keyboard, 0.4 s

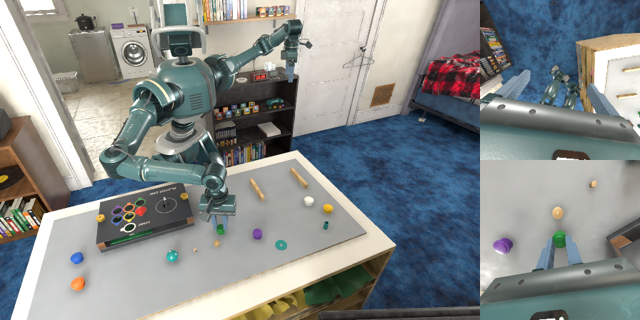R -81 669 562, 1 100 0, -100 1 7, 22. L 227 402 1247, 0 100 0, -3 0 -100, 110. Base. Camera 1573, -1 58 81, 100 2 0

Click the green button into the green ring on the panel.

R> a48 r51 w16 x22
